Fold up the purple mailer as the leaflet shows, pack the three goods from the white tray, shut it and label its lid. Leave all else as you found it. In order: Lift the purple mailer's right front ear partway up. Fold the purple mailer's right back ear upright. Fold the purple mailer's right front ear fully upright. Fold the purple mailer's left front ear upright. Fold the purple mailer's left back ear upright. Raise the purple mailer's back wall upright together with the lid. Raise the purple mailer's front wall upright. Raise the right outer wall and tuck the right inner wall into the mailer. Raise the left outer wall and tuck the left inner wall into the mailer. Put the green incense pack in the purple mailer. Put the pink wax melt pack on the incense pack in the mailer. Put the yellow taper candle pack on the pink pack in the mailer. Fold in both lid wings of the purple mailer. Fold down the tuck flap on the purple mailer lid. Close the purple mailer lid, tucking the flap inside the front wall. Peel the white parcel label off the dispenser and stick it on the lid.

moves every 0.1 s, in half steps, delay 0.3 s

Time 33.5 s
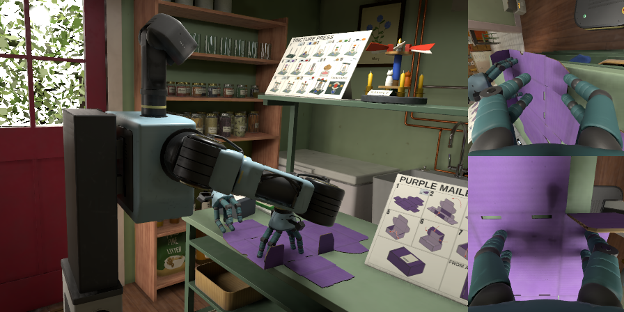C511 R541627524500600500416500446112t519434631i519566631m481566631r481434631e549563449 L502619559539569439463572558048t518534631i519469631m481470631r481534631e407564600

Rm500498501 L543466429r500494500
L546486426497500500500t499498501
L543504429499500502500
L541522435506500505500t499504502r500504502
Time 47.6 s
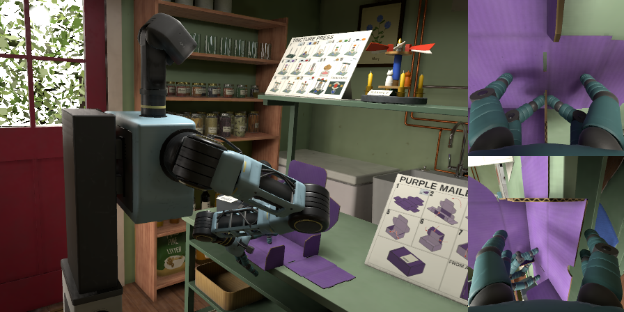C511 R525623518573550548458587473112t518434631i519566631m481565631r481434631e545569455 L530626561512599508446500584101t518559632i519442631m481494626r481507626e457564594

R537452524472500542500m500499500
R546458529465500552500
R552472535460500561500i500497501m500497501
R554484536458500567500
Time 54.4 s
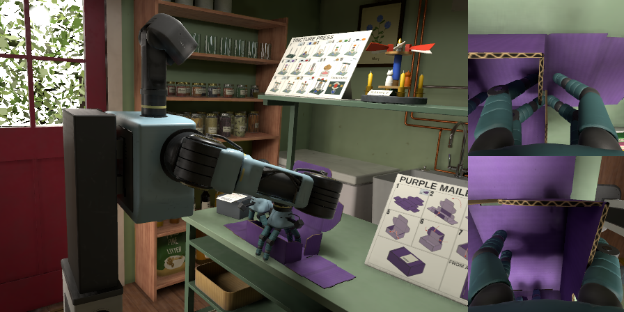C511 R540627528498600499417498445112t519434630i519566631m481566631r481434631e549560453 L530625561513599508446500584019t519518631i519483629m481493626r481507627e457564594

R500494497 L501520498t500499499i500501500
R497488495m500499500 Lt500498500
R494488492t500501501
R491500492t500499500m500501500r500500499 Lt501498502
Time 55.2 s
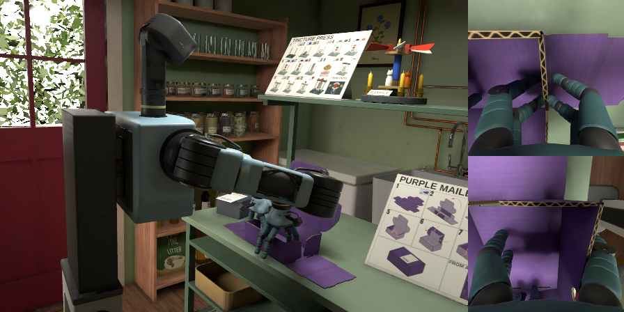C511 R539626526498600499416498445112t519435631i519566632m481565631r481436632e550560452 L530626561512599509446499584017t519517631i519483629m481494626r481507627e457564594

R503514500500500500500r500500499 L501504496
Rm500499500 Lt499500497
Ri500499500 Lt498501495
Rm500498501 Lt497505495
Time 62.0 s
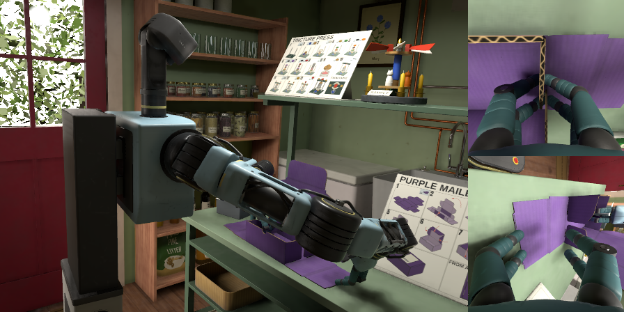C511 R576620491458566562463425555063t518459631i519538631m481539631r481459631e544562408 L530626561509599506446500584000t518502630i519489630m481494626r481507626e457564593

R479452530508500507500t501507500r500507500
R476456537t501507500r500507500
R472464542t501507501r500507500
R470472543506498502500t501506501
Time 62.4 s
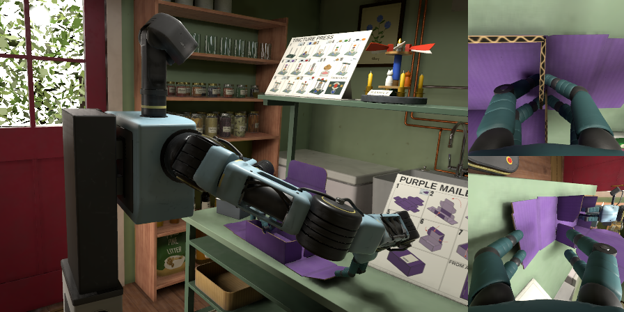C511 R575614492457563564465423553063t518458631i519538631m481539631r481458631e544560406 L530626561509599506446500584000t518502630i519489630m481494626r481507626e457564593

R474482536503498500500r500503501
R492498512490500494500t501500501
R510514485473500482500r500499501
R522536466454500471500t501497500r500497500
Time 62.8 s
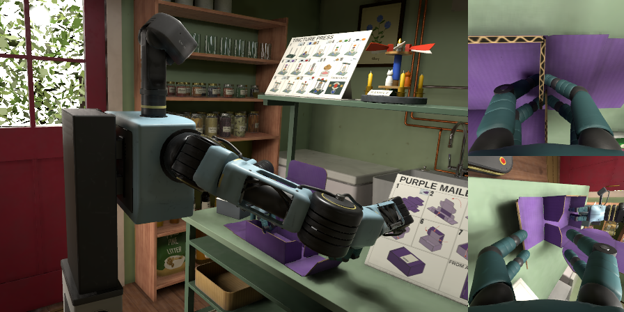C511 R571605497456562565466421551056t518466631i519538631m481539631r481466631e544559407 L530626561509599505446500584000t518502630i519489630m481494626r481507626e457564593

R530550460445500463500t501496500r500497500
R544548453448502465500r500497500e511478512
R559540448457500470500t500497500r500497500e509482514
R568534443466500475500e511488518 L499518504498502506500
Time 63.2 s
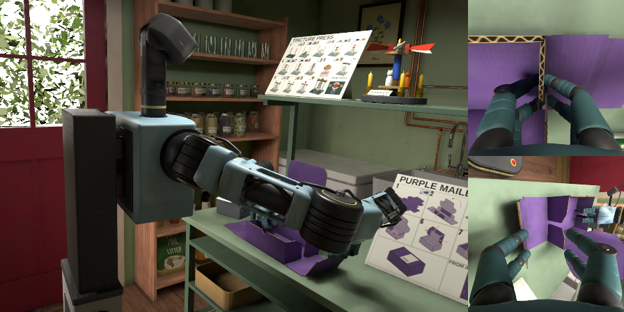C511 R572607496461573557459431560056t519466632i519538631m481539631r481466631e545557407 L530626561509599505446500584000t518502630i519489630m481494626r481507626e457564593

R573534444469500478500e510494519 L498518506494502510500
R569540451466500475500
R563546462461500474500
R545546481461500474500
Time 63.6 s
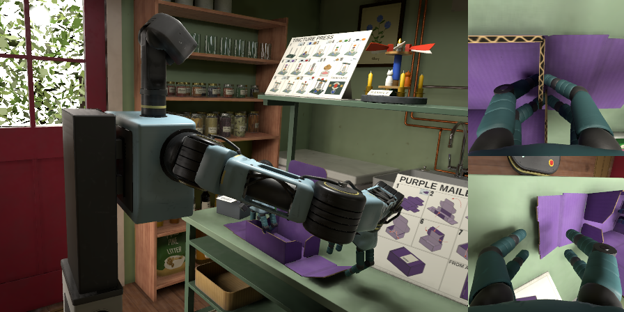C511 R581615487476591535449458575059t519462632i519538631m481538631r481463631e547554409 L530626561509600505446500584000t518502630i519489630m481494626r481507626e457564593

R527540497469500478500 L497518503500500503500
R513526503479500484500
R505512504
hold
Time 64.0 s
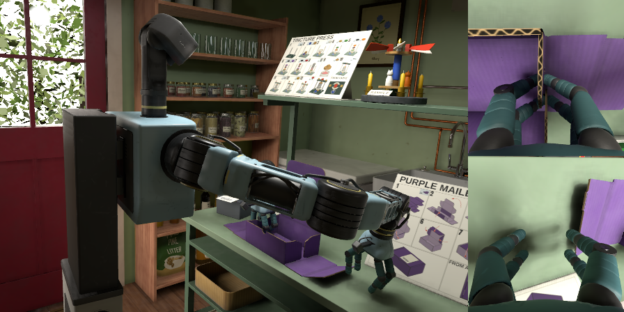C511 R591622480487598518445478581060t519462632i519538631m481538631r481462631e549554414 L530627561505600502446501584000t518502630i519488630m481494626r481507626e458564593

hold
hold
R493500508502502501500
R487498512505502504500
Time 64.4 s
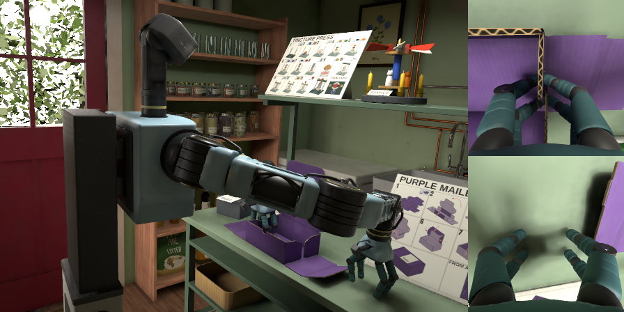C511 R594626479496600506444492583060t519462632i519538631m481538631r481462631e550555418 L530627561505600502446501584000t518502630i519488630m481494626r481507626e458564593

R483498517
R482496521503500503500
R474480536507500504500
R467460551513500509500
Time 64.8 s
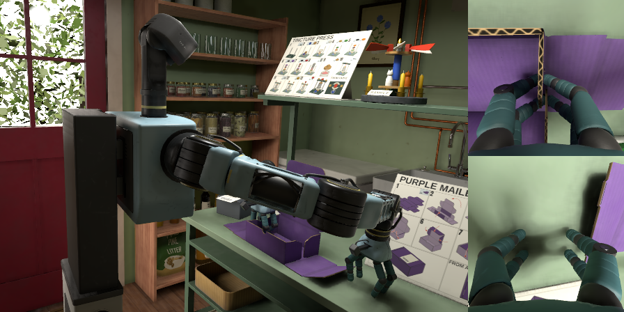C511 R593626481495600508445491583060t519462632i519538631m481538631r481462631e550555418 L530627561505600502446501584000t518502630i519488630m481494626r481507626e458564593

R461444557521500513500
R462438559524498515500i500503500m500505500
R456436565527498518500i500505500m500507500
R451432574530500521500i500505500m500506500e502492504
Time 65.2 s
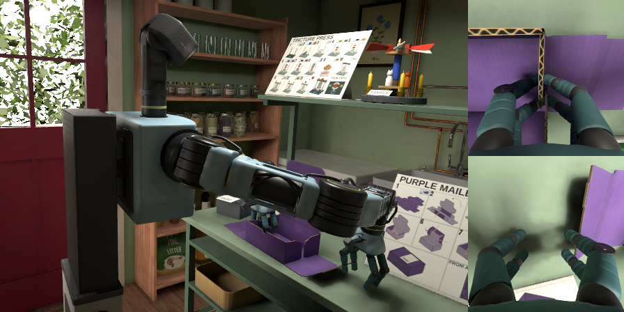C511 R590623485493599512445486583057t519462632i519535631m481533631r481462631e550555417 L530627561505600503446500584000t518502630i519488630m481494626r481507626e458564593

R441440589538500520500m500505500e502498504 L497516503
R432452603545498518500i500504500m500504500e499508504
R426474613548496512500e498522509
R424494614543496508500
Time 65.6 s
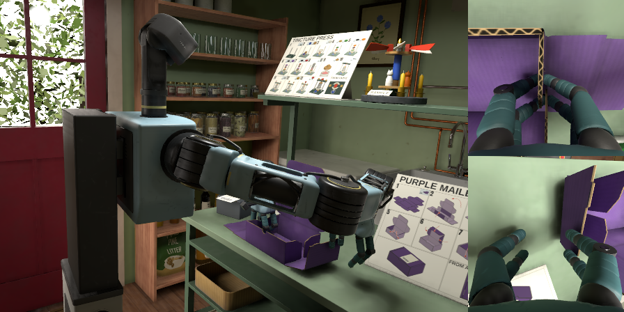C511 R581611497482594529448466578059t519462632i519537631m481538631r481462631e550554418 L530627561505600502446500584000t518502630i519488630m481494626r481507626e458564593

R433512601528498501500m500500501
R445522582512500492500m500498501
R460526558494504479500i500500501m500497500
R473526537482506471500
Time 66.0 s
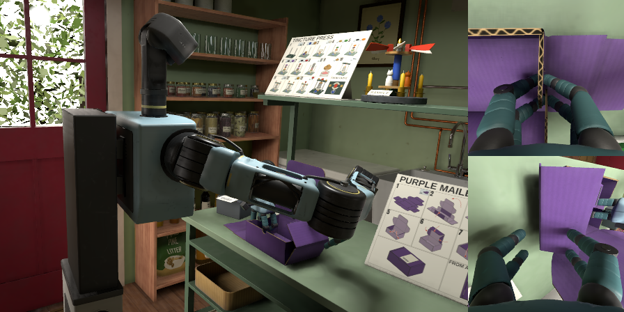C511 R569606516474582551450444566061t519462632i519540631m481541631r481462631e550556419 L530627561505600503446500584000t518502630i519488630m481494626r481507626e458564593

R486518519483504477500i500497501
hold
Ri500498500
hold
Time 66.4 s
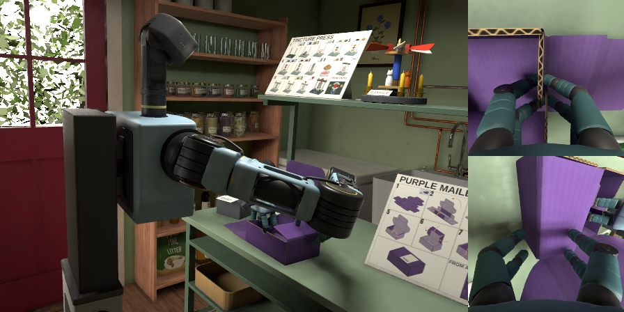C511 R563610526485586549445451568062t519462632i519540631m481538631r481462631e551558425 L530627561505600503446500584000t518501630i519488630m481494626r481507626e458564593

Ri500498500
hold
R496504505492504488500t499504500i500495500m500495500r500505500
R489508509481508470500
R484512512473512452500t500505500m500495500
R481514510472516438500t500505500i500495500m500495500r500505500
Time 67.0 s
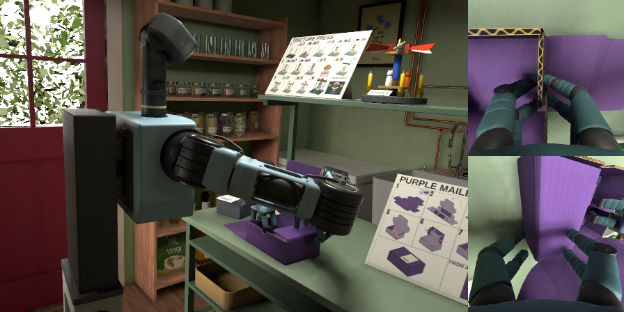C511 R563611526487587547444455569061t519462632i519539631m481538631r481462631e551558427 L530627561505600502446501584000t518501630i519488630m481494626r481507626e458564593

R483516507478518433500t500505500i500500499m500495500r500505500
R489518501488520434500t500505500i500501500m500495500r500505500e503496540
R494522498502516440500t500506500m500495500r500505500e499508526
R500524494513510448500t500500499m500495500r500500499e496518505
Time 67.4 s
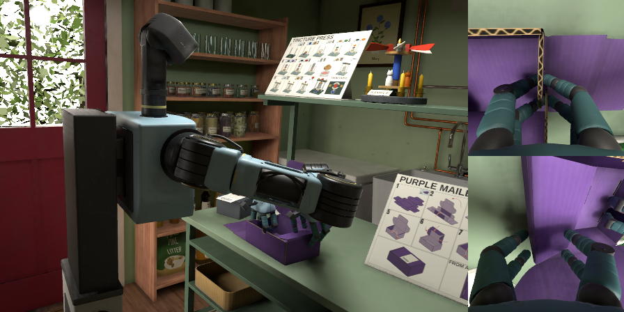C511 R561613527510593535440477577051t519467632i519534631m481533631r481467631e552555432 L530627561505600502446501584000t518501630i519488630m481494626r481507626e458564593

R502524494521504457500m500495500e494524492
R502526494523502464500m500495500r500498500
R504524493521500470500t500499500m500495500
R502520491517500475500m500495500
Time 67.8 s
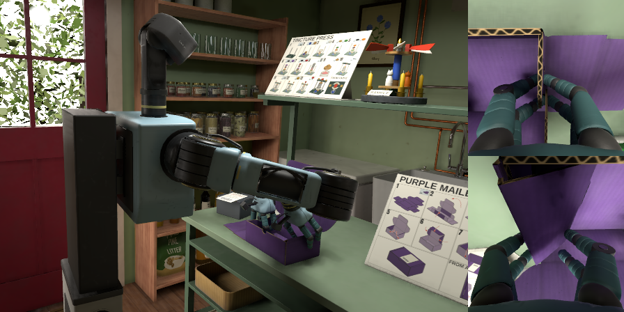C511 R561616527545584531444500583047t519472632i519535631m481527631r481472631e552556437 L530627561505600502446501584000t518501630i519488630m481494626r481507626e458564593

R502512491511500481500m500495500
R502508491508500488500m500495500
R504504493504500493500m500495500
R504502495m500495500
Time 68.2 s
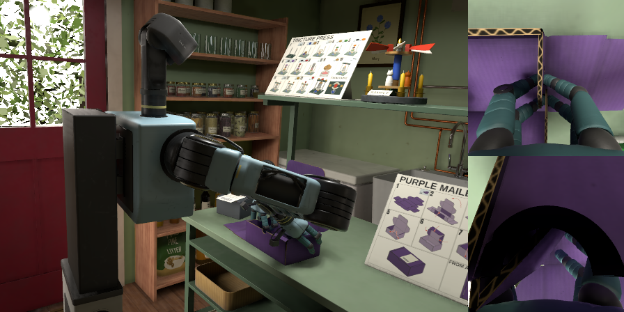C511 R562619526559571539445500583050t519470631i519536631m481523631r481470631e551560434 L530627561505600502446501584000t518501630i519488630m481494626r481507626e458564593

R503502497m500499500r500501500
R503500497t500509498i500485498m500486495r500515497
Rt500519495i500471493m500474487r500528491
Rt500524492i500462487m500466480r500535485
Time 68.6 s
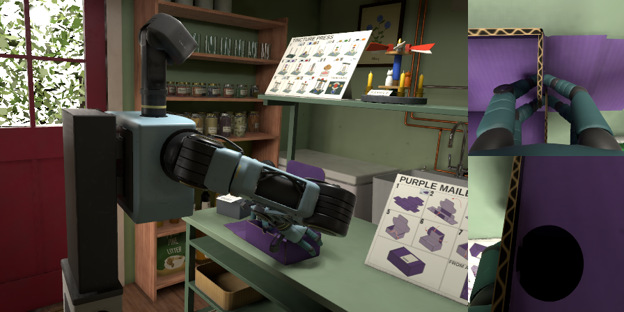C511 R562620524564564543444500583051t519470631i519537631m481518632r481469631e551562432 L530627561505600502446501584000t518501630i519488630m481494626r481507626e458564593

Rt500517494i500469489m500471482r500526488
R503500497t500515495i500472488m500469482r500527487 L497516503
Rt500515495i500474489
hold
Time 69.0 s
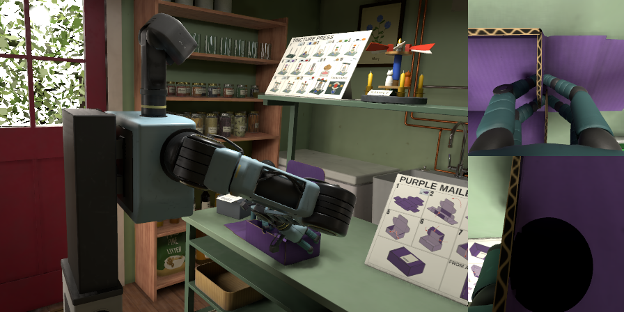C511 R562620525564564542445500583023t519483628i519523629m481510629r481484628e551562432 L530627561505600502446501584000t518501630i519488630m481494626r481507626e458564593

Rm500469480
Ri500477490
hold
R501502498504500501500t500511495i500481492m500473484r500521490
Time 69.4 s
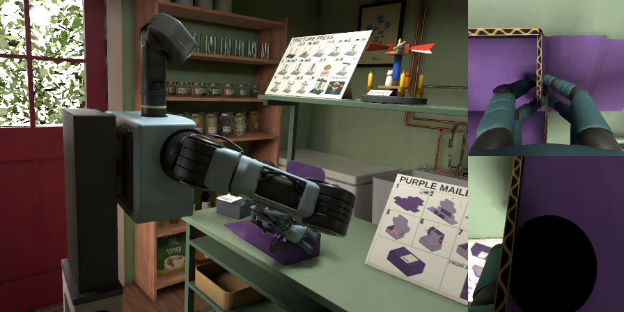C511 R562620524564565542445501584019t518485628i519520629m481510629r481485628e551562432 L530627561505600502446501584000t518501630i519488630m481494626r481507626e458564593

R501506498513500503500t500507498i500487496m500478489r500515494
R500512500518498507500t500504499i500492497m500482491r500511496
R501518498513498503500t500503500i500495499m500484493r500508498
R501524498504498498500t500502500i500498500m500486494r500506498
R503528497495498493500i500497499m500488495r500505499
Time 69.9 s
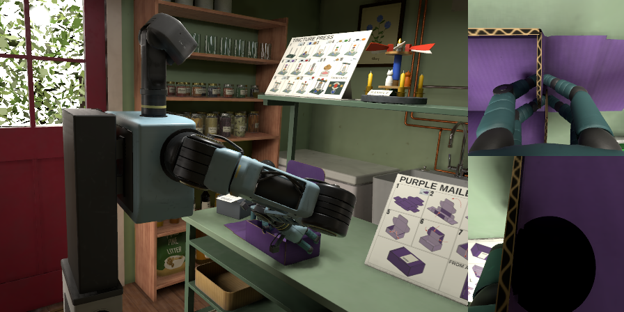C511 R562620524564564543445499584018t518485628i519519629m481510630r481485628e551562432 L530627561505600502446501584000t518501630i519488630m481494626r481507626e458564593

R503528497492498491500t500502499i500498499m500489495
R505528497494498489500i500499499m500490496r500504499
Rt500501500m500491497
R505524497501498493500i500501500m500493497
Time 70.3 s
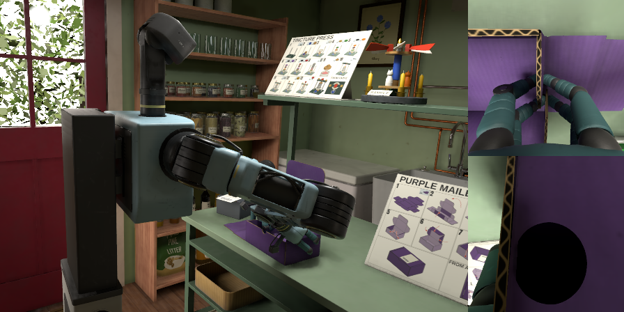C511 R562620524563564544445496584021t518482629i519519629m481510630r481484629e550562431 L530627561505600502446501584000t518501630i519488630m481494626r481507626e458564593

Rr500504499
Ri500502501m500495498
R505518497
hold
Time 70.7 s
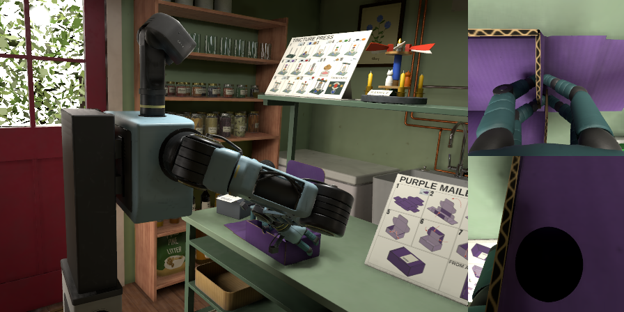C511 R562621524564566540446503584020t518482629i519518628m481507629r481482629e551563434 L529627562505600502446501584000t518501630i519488630m481494626r481507626e458564593

hold
hold
hold
hold
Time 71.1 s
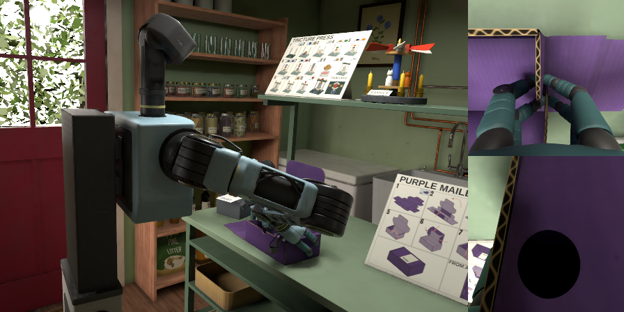C511 R562622524564566539446503584021t518482630i519519629m481506629r481482630e550563434 L529627562505600502446501584000t518501630i519488630m481494626r481507626e458564593

Rm500496498
hold
R505514497t501504499i500495499m500492496r500509497
R505508497510496495500t501512495i500482493m500480488r500522490
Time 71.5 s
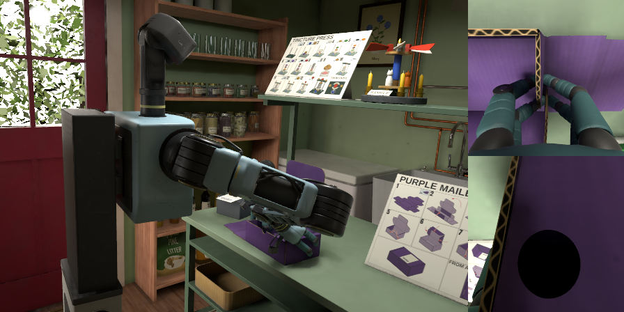C511 R562622524564566539446503584021t518482630i519519629m481506629r481482630e550563434 L529627562505600502446501584000t518501630i519488630m481494626r481507626e458564593

R505504497511496496500t500521490i500471484m500470478r500533481
R505502497t500520490i500475486
Ri500486492
Ri500490495m500471478
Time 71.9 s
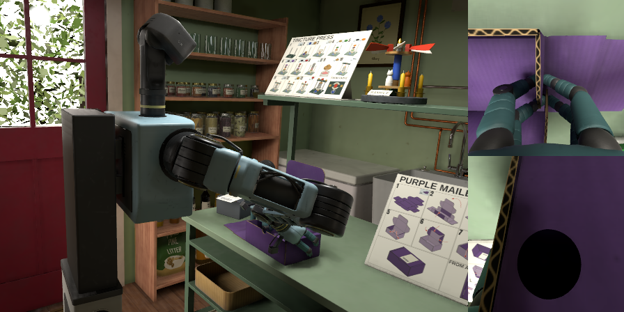C511 R562622524565566539446503584016t519483629i519515628m481505628r481483629e550563434 L529627562505600502446501584000t518501630i519488630m481494626r481507626e458564593

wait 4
R503504497507492495500t500516492i500493496m500474481r500528484
R503506497505492494500t500511496i500500501m500480487r500520490
R503508497t500507497i500505502m500485491r500516493
R503512497505492494500t500505498i500508503m500488493r500512495
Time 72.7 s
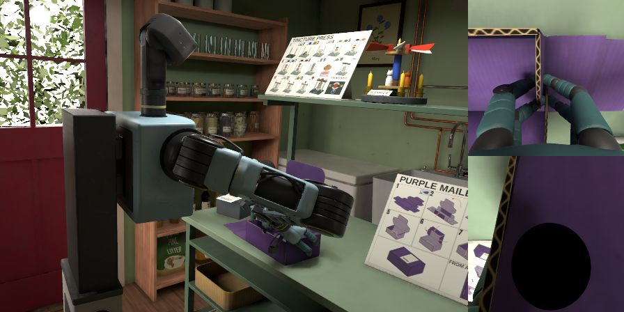C511 R562621524565566538447503585003t519485628i519504624m481504628r481485629e550563434 L529627562505600502446501584000t518501630i519488630m481494626r481507626e458564593

R504514498505494494500t500503499i500509503m500491495r500510496
R505516497t500502500m500492496r500508497
Rt500501500i500506502m500494497r500507498
Rt500501500m500496498r500506498
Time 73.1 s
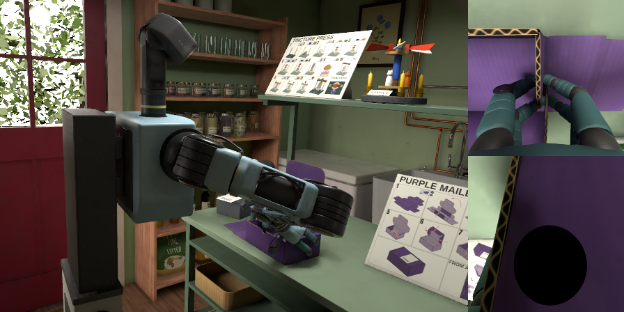C511 R562622524565565538447504585007t519484629i519508626m481504628r481484629e550563435 L529627562505600502446501584000t518501630i519488630m481494626r481507626e458564593

Rt500501500i500504501r500505498
Ri500503501m500497498
Ri500503501r500505499
Rt500501500m500497499
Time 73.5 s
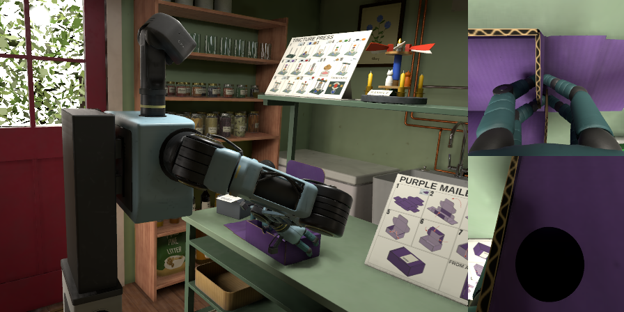C511 R562622524566565537447505585016t519483629i519515628m481504628r481483630e550563435 L529627562505600502446501584000t518501630i519488630m481494626r481507626e458564593

Rr500504499
Rm500497499
Rt500501500m500498499r500503499
Rt500501500m500500499r500501500
